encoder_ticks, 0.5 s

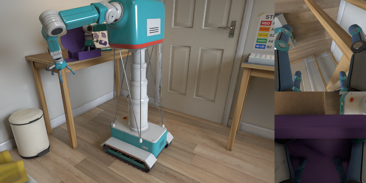R joints 73 8 -68 65 -112 87 120, 469 27 817, 1 0 -100, -62 78 0, 90, tips 0 -51 123, 52 0 123, 0 52 123, -52 0 123. L joints 27 82 -61 109 -97 29 67, 389 373 749, 32 -38 -87, 78 63 1, 126, tips 0 73 123, 73 0 123, 0 -72 124, -73 0 123. Torso joints 427. Base. Camera -737 1162 1133, 50 -78 -38, -84 -54 0
2880,2144,1275,2793,777,3041,3412,90,0,-51,123,52,0,123,0,52,123,-52,0,123,2351,2977,1356,3287,940,2380,2809,126,0,73,123,73,0,123,0,-72,124,-73,0,123,427,0,0,2048

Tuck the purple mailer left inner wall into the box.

2876,2130,1261,2771,769,3036,3408,93,0,-51,123,47,0,123,0,56,124,-60,0,123,2434,3003,1404,3300,1112,2523,2758,126,0,73,122,73,0,123,0,-72,124,-74,0,122,426,0,0,2048
